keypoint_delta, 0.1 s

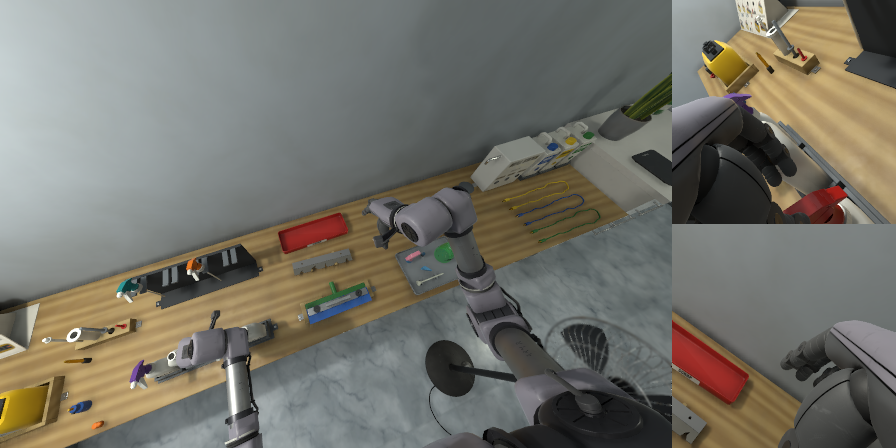R 115 565 299, 0 100 0, -35 0 94, 96, tips 15 -12 123, 26 105 124, 5 106 125, -16 106 122, -40 102 103. L -429 838 7, 1 100 1, 99 -1 12, 31, tips 15 -24 124, 22 -70 125, 5 -70 126, -11 -40 66, -27 -37 60. Base. Camera 1040, 0 88 48, 100 0 0

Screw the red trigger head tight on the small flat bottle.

R500500500500500500500500500 L503500500499501511496500485t500500500i500500500m500500500r500500500l500499500
